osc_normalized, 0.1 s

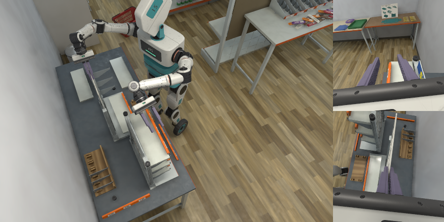R 595 -91 536, 18 43 -89, 92 -39 0, 4. L 589 483 554, 21 86 -47, 97 -24 0, 54. Base. Camera 1017 956 1709, -40 -37 -84, -67 74 -1

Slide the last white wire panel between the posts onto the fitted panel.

[0.002, 0.000, -0.091, 0.000, 0.000, 0.000, 1.00, 0.000, 0.000, 0.000, 0.000, 0.000, 0.000, 0.16, 0.000, 0.000, 0.000]
